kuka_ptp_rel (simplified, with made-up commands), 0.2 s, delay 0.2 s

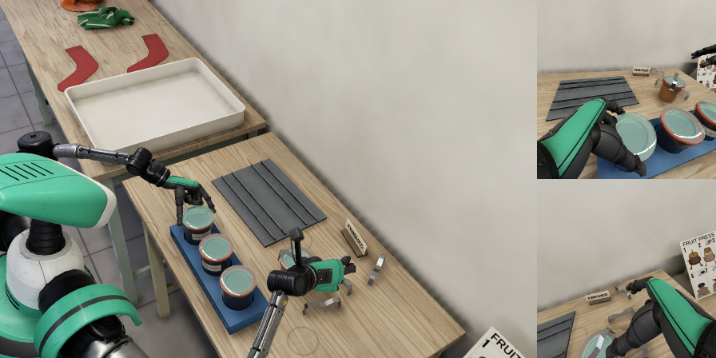R joints 63 76 -37 111 59 -52 93, 630 -313 193, 49 58 -65, 77 -64 0, 96, tips 15 -12 123, 24 105 124, 7 107 125, -10 40 66, -21 39 60. L joints 76 66 -62 127 73 -47 69, 492 66 118, -9 -66 -75, -99 12 2, 64, tips 15 8 124, 15 -98 126, 6 -45 62, -10 -43 56, -22 -42 51. Torso joints 158. Base. Camera -8 -814 1186, 48 56 -68, 78 -62 5

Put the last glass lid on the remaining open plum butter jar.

L: PTP_REL {A1 0.00, A2 -0.06, A3 0.00, A4 -0.05, A5 -0.02, A6 -0.01, A7 -0.01}
L: GRIP(68.2)
L: SET_thumb({thumb_x 0.0, thumb_y 1.0, thumb_z -0.6})
L: SET_index({index_x 0.0, index_y -4.6, index_z -0.9})
L: SET_middle({middle_x 0.0, middle_y 0.5, middle_z 1.0})
